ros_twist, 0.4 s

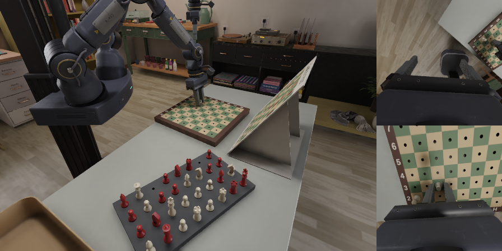R 524 -22 49, 14 -11 -98, -60 -80 0, 24. L 504 309 288, 0 0 -100, 0 -100 0, 110. Base. Camera 492 -877 468, -3 84 -55, 100 2 -2

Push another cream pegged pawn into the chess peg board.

right_twist: {linear: {x: -0.001, y: -0.008, z: 0.053}, angular: {x: 0.00, y: 0.00, z: 0.00}}
right_gripper: {position: 0.024}
left_twist: {linear: {x: -0.001, y: 0.000, z: 0.001}, angular: {x: 0.00, y: 0.00, z: 0.00}}
left_gripper: {position: 0.110}
cmd_vel: {linear: {x: 0.000, y: 0.000}, angular: {z: 0.000}}
